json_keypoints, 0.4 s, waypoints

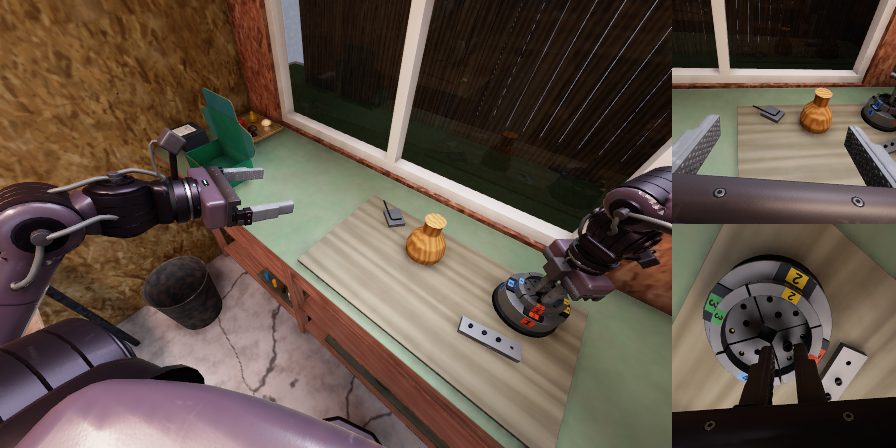R 549 -295 118, -1 0 -100, -94 -34 1, 16. L 421 271 337, 79 -53 -31, -55 -84 4, 110. Base. Camera 128 30 638, 63 25 -74, 37 -93 0
{"right": {"points": [549.4, -294.7, 237.9, 565.8, -288.7, 117.8, 531.7, -301.3, 118.0]}, "left": {"points": [325.8, 334.5, 374.3, 385.1, 216.7, 339.1, 456.1, 325.6, 334.5]}, "base": [0.0, 0.0, 0.000]}

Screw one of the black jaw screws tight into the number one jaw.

{"right": {"points": [548.4, -295.0, 227.8, 555.6, -278.5, 107.8, 540.0, -311.4, 107.8]}, "left": {"points": [326.0, 334.4, 374.3, 385.3, 216.6, 339.1, 456.3, 325.5, 334.7]}, "base": [0.3, 0.6, 0.000]}
